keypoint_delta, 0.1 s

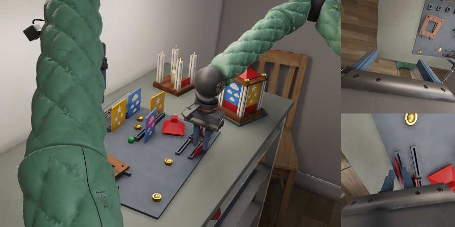R 148 666 1028, 0 100 0, -87 0 50, 22. L -145 369 663, 0 100 0, 52 0 85, 110. Base. Camera 709, 4 48 87, 100 -8 0

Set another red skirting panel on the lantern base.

R500507500 L500500500 B500500500
